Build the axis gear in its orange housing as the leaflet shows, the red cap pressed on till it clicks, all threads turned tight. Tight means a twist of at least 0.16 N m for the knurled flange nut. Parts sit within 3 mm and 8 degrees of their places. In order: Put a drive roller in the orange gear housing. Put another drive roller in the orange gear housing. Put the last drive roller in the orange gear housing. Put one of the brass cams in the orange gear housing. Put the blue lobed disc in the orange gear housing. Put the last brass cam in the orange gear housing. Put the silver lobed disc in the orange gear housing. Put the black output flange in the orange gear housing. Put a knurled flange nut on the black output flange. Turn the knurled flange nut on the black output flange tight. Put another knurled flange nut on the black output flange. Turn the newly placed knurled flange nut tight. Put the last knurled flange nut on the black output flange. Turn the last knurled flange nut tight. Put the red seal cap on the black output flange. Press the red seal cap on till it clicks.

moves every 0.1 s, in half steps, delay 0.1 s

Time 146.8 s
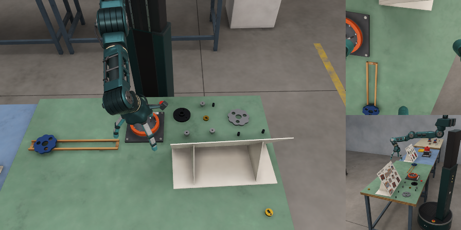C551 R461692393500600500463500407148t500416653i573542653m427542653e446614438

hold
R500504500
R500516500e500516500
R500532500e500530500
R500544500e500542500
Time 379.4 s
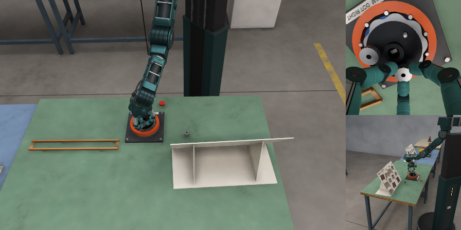C551 R454742442499600499544500410018t500482652i515509652m485509652e478661486

R500498500500564500500
R500498500500534500500
R501498499500512500500
hold
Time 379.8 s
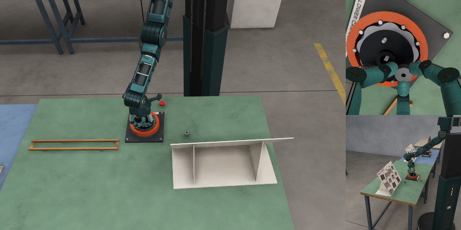C551 R454742442499600500497500400018t500482652i515509652m485509652e472653479

hold
R501498499499492499500t500509496i488492494m511494494
R501498499499480499500t500503498i496497498m504498498
R501500499500458500500t500499500i501500500m499500500
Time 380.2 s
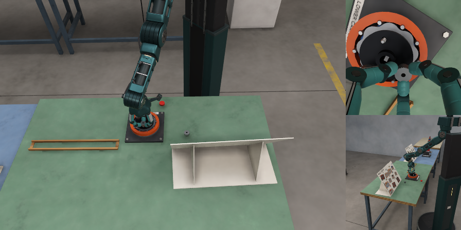C551 R454742442500600500498500400018t500482652i515509652m485509652e472653479

R501500499500434500500t500499500m499501500
R501500499499412501500t500498500i501501500m498501500
R501500501499400501500t500498500i502501500m498501500
R500500503500394503500t500497500i503502500m497502500
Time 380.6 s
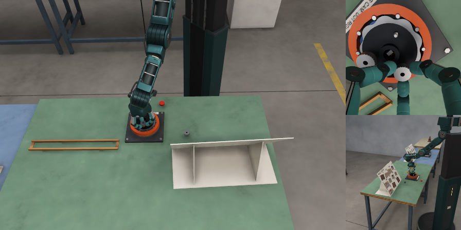C551 R454742441501600499543499410022t500479652i516509652m483510652e478660485

R500500503500392503500
R500500503501394501500i502501500
R500502500501394501500i502501500m499501500
R500502500499392501500m499501500
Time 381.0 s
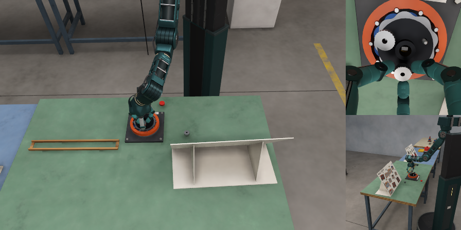C551 R454742442500600500595500468029t500476652i519511652m481511652e484671499

R500500503499392501500
R500500503500394500500
R499502501500396500500
R499500501497414500500
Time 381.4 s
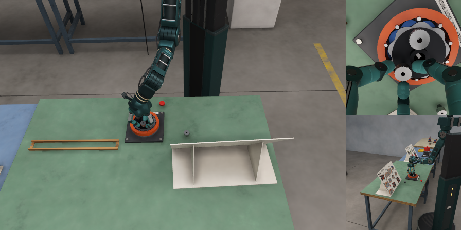C551 R454742442500600501589500546030t500476652i520512652m480512652e486677513

R500500500497436500500
R500502500500464500500
hold
R500500500
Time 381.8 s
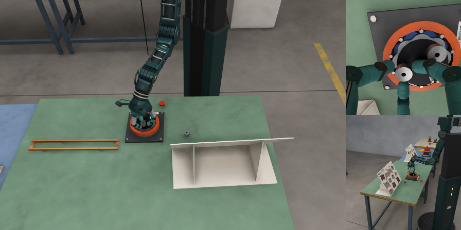C551 R454742442499600500557500582031t500476652i520512652m480512652e485679519

hold
Rt500503500i498499500m502499500
R500500500499502499500t500505500i496498500m504498500
R500500500500504500500t500505500
R500500500500506500500t500505500i496498500m504498500
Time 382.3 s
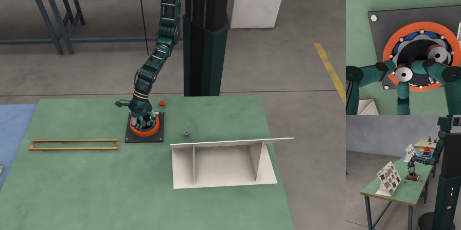C551 R454742442500600500556500583027t500479652i519511652m481511652e485679519

R500500500500508500500t500505500i496498500m504498500
R500500500500514500500t500500499i499500500m504498500
R501500501500524500500t500503498i496498498m503498498
R501502501500542500500t500508496i490494495m509495495
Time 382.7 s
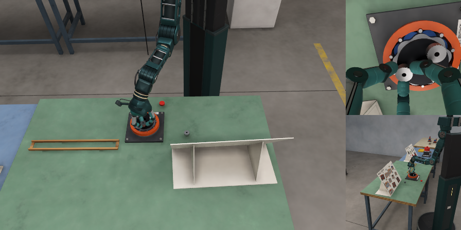C551 R454742441500600499562501578021t500482653i517510653m484509653e485679518

R500500500500560500500t500514494i484491491m513492492
R501500501501580499500t500515494i483490491m515492492
R501500501501598499500
R501500501500604500500
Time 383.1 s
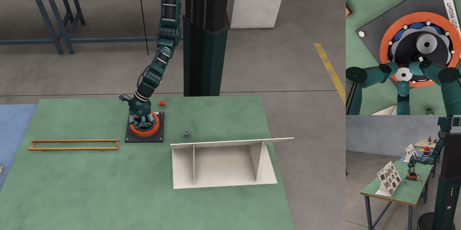C551 R454742442500600499585500553019t500482652i516509652m485509652e486677513

R501500501500606500500t500513494
R503500500501606499500i484490491
R503500500501606499500
R503500500501606499500
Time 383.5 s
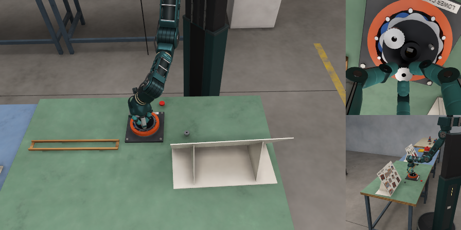C551 R454742442500600499595500468018t500483652i516509652m485508652e484671500

R503500500501604499500
R501498499500604497500
R501498499500602497500
R501498499500586497500
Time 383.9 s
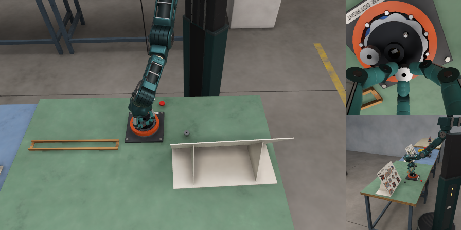C551 R454742442499600499544500410018t500483652i516509652m485509652e478661486

R501498499500564500500
R501498499500534500500
R501498499499512499500
hold
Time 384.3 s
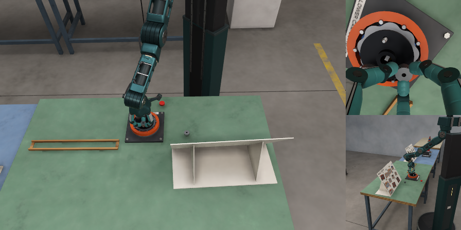C551 R454742442499600500497500400018t500483652i516509652m485509652e472653479

hold
R501498499500492500500t500510495i488492493m511493494
R501498499500480500500t500503498i496497498m504498498
R501500499500458500500t500499500i501500500m499500500
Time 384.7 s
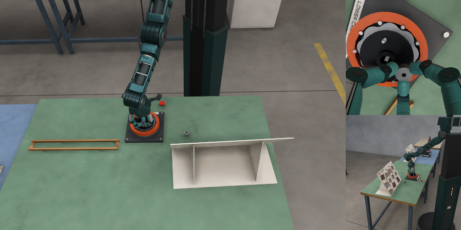C551 R454742442500600500498500400018t500483652i516509652m485509652e472653480

R501500499500434500500t500499500m499501500
R501500499500412500500t500499500i502501500m498501500
R503500500499398501500t500498500i502501500m498501500
R501500501499394501500t500496500i504502500m496502500
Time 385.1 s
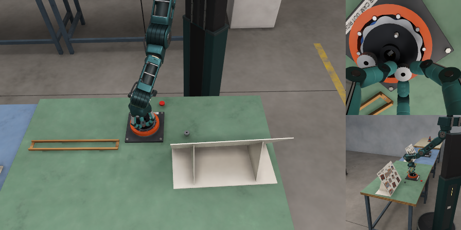C551 R454742441500600500542500409022t500480653i517510652m483510652e477660485

R500500500499392501500t500496499
R499500501501392501500t500496499
R500502503500392503500t500499500
R500502503499394501500
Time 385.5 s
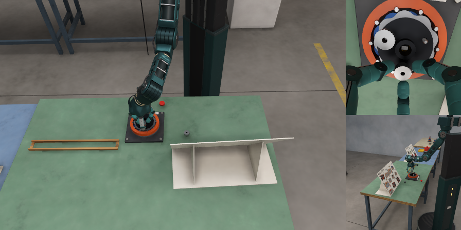C551 R454742441501600500595500468031t500476652i520512652m480512652e484671499

R500500503500394500500
R499500501500392500500
R500500500499396501500
R500500500497414500500
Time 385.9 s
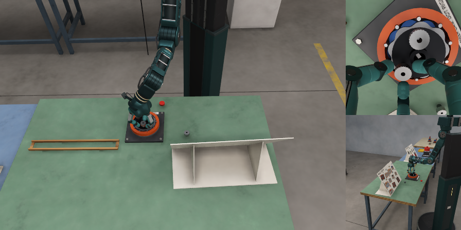C551 R454742442500600501589499546031t500476653i521512653m479512652e486677513

R499502501497436500500
R499502501500464500500
R500500500500488500500
hold
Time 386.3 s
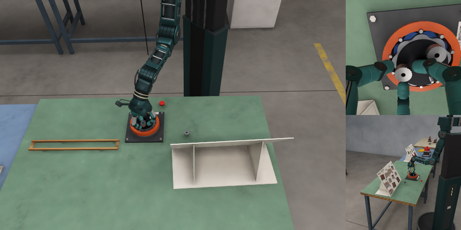C551 R454742442499600500556500583031t500476653i521512653m479512652e485679519

hold
R500500500500502500500t500503500i498499500m502499500
R499500501500504500500t500505500i496497500m504498500
R500500500500506500500t500505500
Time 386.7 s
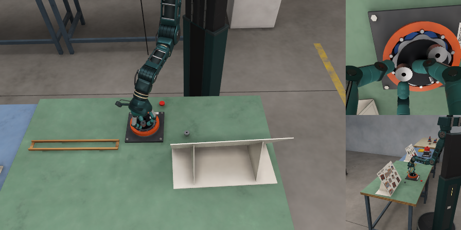C551 R454742442499600500557501582029t500477653i520512653m480512652e485679519

R500500500500510500500t500505500i495497500m504498500
R500500500500516500500t500505500i495497500m504498500
R500500500500524500500t500501500i499500500m504498500
R501500501501540499500t500503499i496498498m503499499
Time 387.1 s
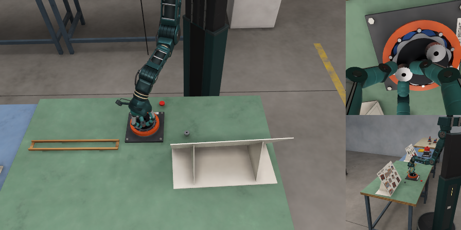C551 R454742442499600499564501577021t500481653i516510653m484509653e486679518

R501502501501560499500t500508496i490494494m508495495
R501502501500582500500t500513493i484491491m513492492
R500500500500596500500t500512494i487492493m511493493
R503500500500604500500t500512494i486492492m513493493
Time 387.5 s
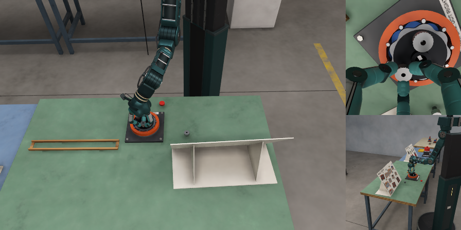C551 R454742442500600499593500536019t500482652i515509652m485509652e486677513

R503498500500606500500t500513494i484491491m514492492
R501498499501606499500t500514494m515491492
R501498499501606499500
R501498499501606499500
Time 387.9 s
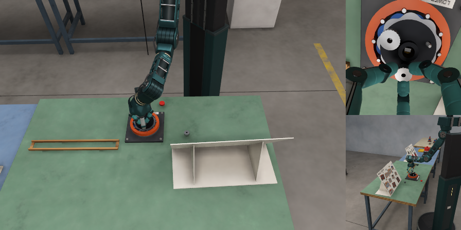C551 R454742442500600499591500459018t500482652i515509652m485509652e484671500

R501498499501604499500
R501498499500604497500
R501498499499602499500
R501498499501586499500
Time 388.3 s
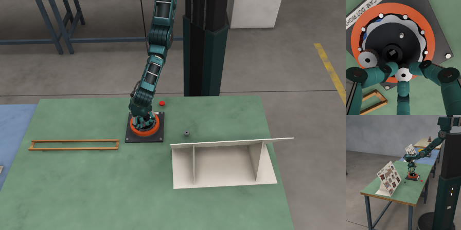C551 R454742442499600499536500407018t500482652i515509652m485509652e478661486

R501498499500564497500
R501498499499536499500t500512495i487492493m513492493
Rt500510496i489493495m510494495
R501498499500502500500i489493495
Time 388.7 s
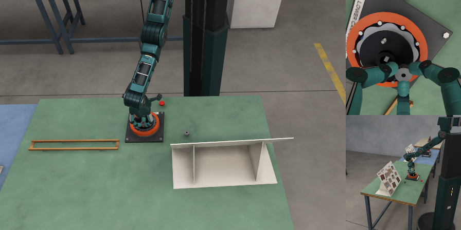C551 R454742442499600500496500400018t500482653i515509652m485509652e472654480

hold
Ri489493494m511493494
Rt500508497i492495496m508495496
R500500500499492499500t500503499i497498499m503498499
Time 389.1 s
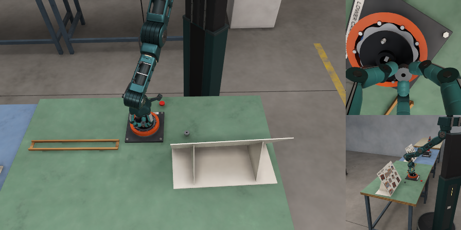C551 R454742442499600500496500400019t500482653i515509652m485509652e472653479

R500500500500482500500t500499500i501500500m499500500
R501500499500460500500t500499500i501501500m499501500
R501500499500434500500t500498500i501501500m498501500
R500500500500412500500t500498500i502501500m498501500
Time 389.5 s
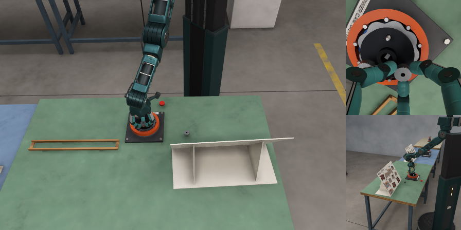C551 R454742442500600500519500402023t500480653i516509653m483510653e474655481

R500500500499400501500t500495499i504503500m496502500
R501500501500394503500m497502500
R503502503501392501500t500498499
R500502503501394501500
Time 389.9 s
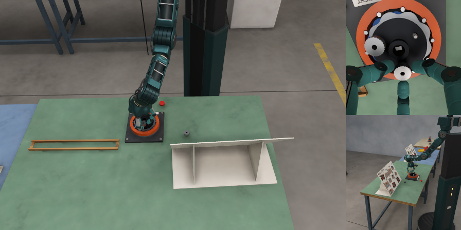C551 R454742441500600500581500441031t500475653i520512653m480512653e481666492

R499500501499394501500
R499500501499394501500
R500500503500394500500
R501502501500394500500
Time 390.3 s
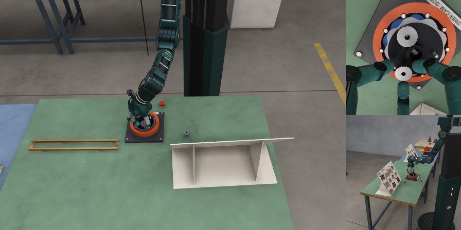C551 R454742442500600500598500517032t500475652i521512653m479512653e485675507

R500502500500396500500
R499500501497414500500
R499500501497436500500
R500500500500464500500
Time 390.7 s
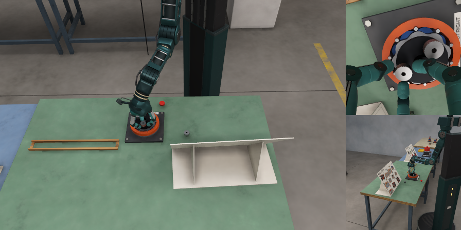C551 R454742442500600500564500576032t500476652i521512653m479512653e486679517

hold
hold
hold
R500502500499502499500t500505500i495497500m505497500
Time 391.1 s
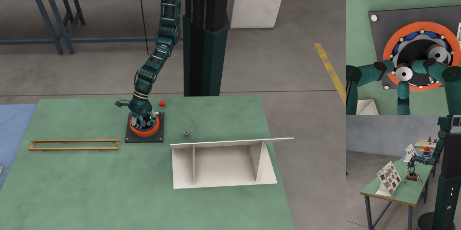C551 R454742442499600500556500583032t500476652i521512653m479512653e485679518

R499502501499504499500
R500500503500506500500t500505500i495497500
R500500500500508500500t500505500i495497500m505497500
R501500499500516500500t500502500i495497499m501500499
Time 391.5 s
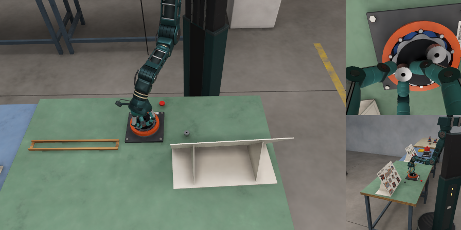C551 R454742442500600499559500581022t500480653i517510653m483510653e485679519

R500500500500526500500t500503498i495497497m505497497
R500500500500542500500t500507496i488493493m511494494
R501500499500562500500t500512494i483490490m517490491
R501500499500584500500t500511495i486492492m514492493
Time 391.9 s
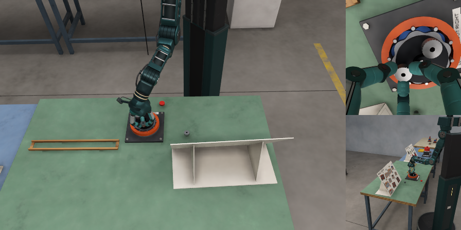C551 R454742442500600499577500563019t500481652i515509653m484509652e486679517

R500498500500596500500i485491491m514492492
R500498500500586500500t500512494i483490490m515491491
R500498500500566500500
R500498500500536500500t500512495
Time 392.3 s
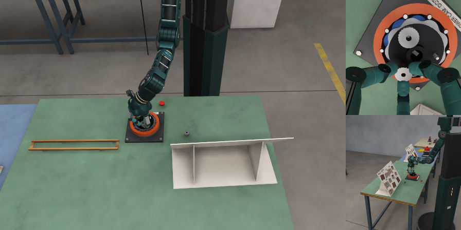C551 R454742442500600499600500505018t500482652i515509652m485509652e486675508

hold
R501498499501502499500
hold
hold
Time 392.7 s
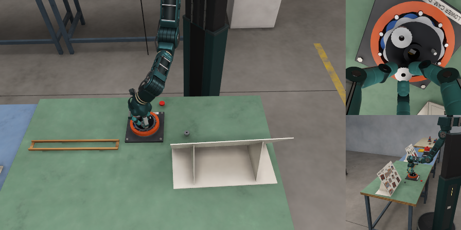C551 R454742442500600500600500495018t500482652i515509652m485509652e485674505

Rt500515493i480488488m518489489
R500498500500504500500t500522487i471483478m528484480
R500498500500516500500t500524486i469482476m530483478
R501498499500532500500
R503498500500552500500i469482476
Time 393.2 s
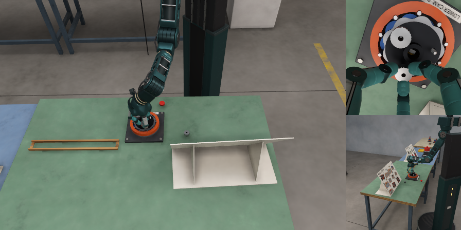C551 R454742442500600500600500490017t500483651i515508652m485508652e485673504

R501498499500568500500
R501498499500574500500
R500498497500572500500
R499498496500560500500i471483478m531482477
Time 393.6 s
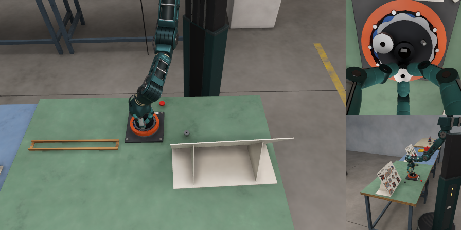C551 R454742442500600500585500448017t500483651i513508651m484509652e483669496

R497496497500544500500
R497498500500526500500
hold
Rt500526485i472484479m528483479
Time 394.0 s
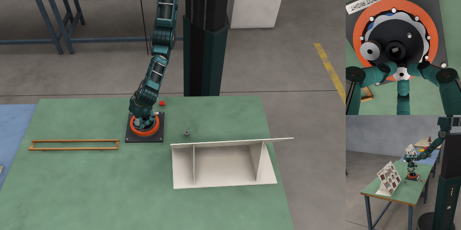C551 R454742441500600499565500424016t500481652i513507651m487508652e481664490

hold
R497498503501504499500
R497498503501514499500
R497498503500526500500i473483479m528483479
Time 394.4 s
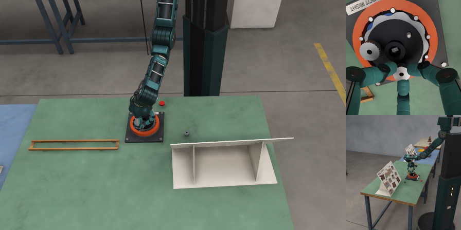C551 R454742441500600500564500423016t500481652i513507651m487508652e480664489

R497498503500538500500i473483479m527483479
R499498504500548500500i473483479m527483479
R499498504500544500500i472482479m527482479
R503500503501532499500i470481477m527482479
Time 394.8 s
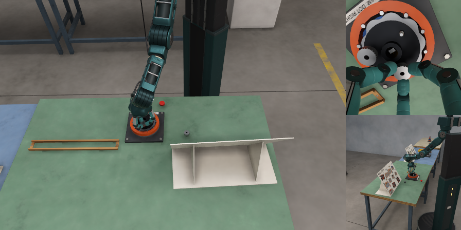C551 R454742441499600500543500410017t500482652i515509652m487508651e478660485

R504498501501520499500i469480477m526483480
R503500500i469480477m527482479
Ri470480477m529481478
Ri471481477m530481477
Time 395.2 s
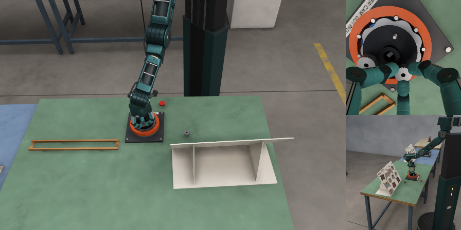C551 R454742442500600500529500404017t500483651i514508652m485509652e476658483

Rt500518490i478485484m523485484
Rt500506497i492495496m509494496
Rt500499500i501500500m500500501
Rt500499500m499500500
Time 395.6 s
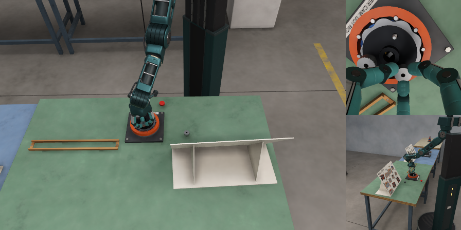C551 R454742442500600500529500404019t500482651i515509652m484509652e476658483

Rt500499500i501501500m499501500
Rt500498499i501501499m498501499
R500500500t500497499i502501499m497502499
Ri502501500
Rt500499500m499501500
Rt500500501i503502501m499501501
